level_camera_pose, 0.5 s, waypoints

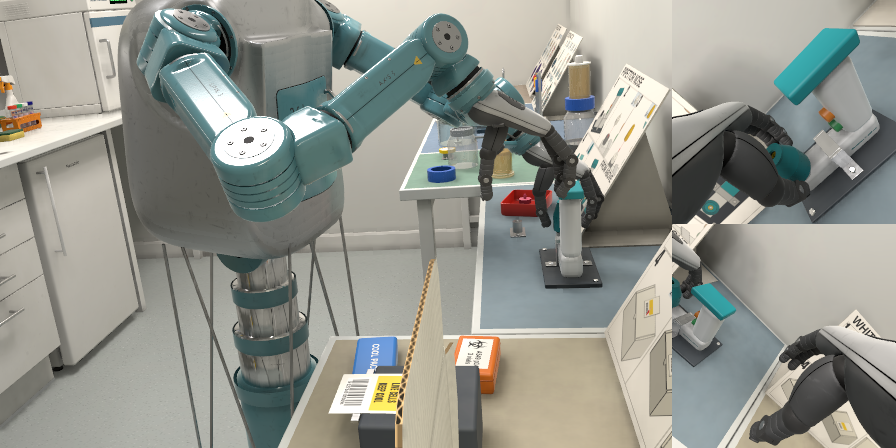R 222 258 936, 0 100 0, 99 0 -15, 80, tips 15 -1 125, 24 94 126, 7 94 126. L 342 379 1154, -1 100 -1, -96 0 27, 46, tips 15 -16 125, 24 -77 125, 7 -77 125. Base. Camera 450, -3 29 96, 99 11 0
R556565484500600500599500485080t500500500i500500500m500500500 L586595539499600499404500527046t500500500i500500500m500500500 B500500500

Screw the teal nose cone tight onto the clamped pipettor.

Rt500501500 L585595539500600500412500452019t500492500i500509500m500509500
